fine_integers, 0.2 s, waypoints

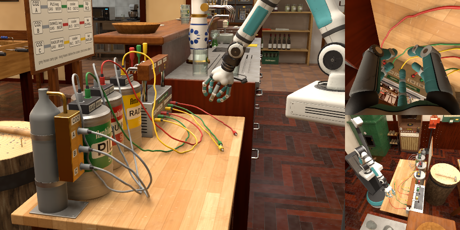R 595 -62 144, 47 -9 -88, 27 96 4, 49, tips 0 -32 147, 31 -10 147, 19 26 147, -19 26 147, -31 -10 147. Base. Camera -279 1492 547, 56 -79 -27, -82 -58 0
59506,-6152,14375,3761,26112,-366,4870,0,-3241,14670,3125,-1031,14674,1906,2616,14662,-1892,2614,14702,-3086,-1036,14690,0,0,0

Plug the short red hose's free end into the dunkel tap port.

56718,-5675,13375,10040,25702,-94,4859,0,-3303,14667,3077,-1026,14669,1914,2624,14657,-1901,2620,14697,-3083,-996,14685,-12,-2,-1
